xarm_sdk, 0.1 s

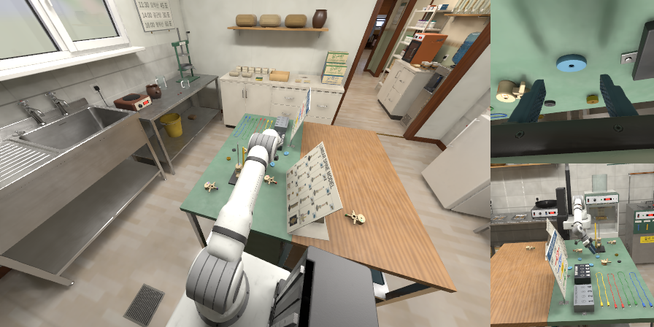R 217 -724 58, 58 -6 -81, 10 99 0, 65. Base. Head -68 43. Camera -46 73 777, 28 -68 -68, -93 -38 0
arm.set_servo_cartesian([216.8, -723.6, 57.8, -179.9, 35.8, 174.1])
arm.set_gripper_position(502)
base.move(0.0, 0.0, 0.0)
head.move(-67.8, 42.6)

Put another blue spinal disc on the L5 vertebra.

arm.set_servo_cartesian([231.5, -725.3, 36.6, -180.0, 35.7, 174.0])
